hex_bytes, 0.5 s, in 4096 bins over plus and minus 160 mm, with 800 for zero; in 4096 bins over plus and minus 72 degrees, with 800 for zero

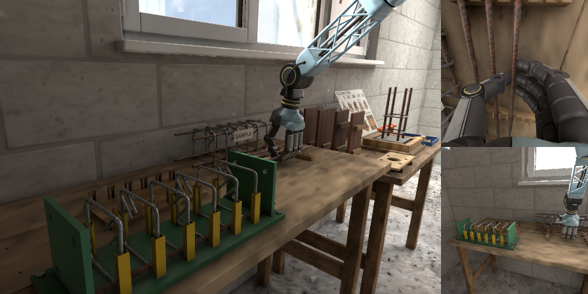R 211 295 1027, -12 99 12, 71 17 -69, 5, tips 0 -17 176, 30 11 178, 0 11 178, -30 11 178. Camera 318, 0 25 97, 100 -2 0

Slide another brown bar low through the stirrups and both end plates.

7FD7EC783800800800FFF8008587C98007BE7DE8007C27E78007C07DD
